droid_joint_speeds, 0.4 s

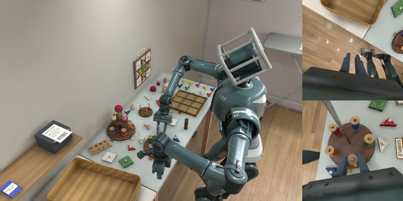R joints 86 33 -113 102 -87 34 -20, 436 -16 61, 6 54 -84, 99 -11 0, 29. L joints 116 81 -106 106 -84 98 19, 390 429 246, 0 0 -100, -9 -100 0, 15. Torso joints 409. Base. Camera 316 1167 1241, 12 -78 -61, -99 -14 -1

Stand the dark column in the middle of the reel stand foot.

[0.01, 0.00, 0.00, 0.01, 0.00, 0.01, 0.00, 0.63, 0.00, 0.00, 0.00, 0.00, 0.00, 0.00, 0.00, 0.86, 0.000, 0.000, 0.000, 0.000]
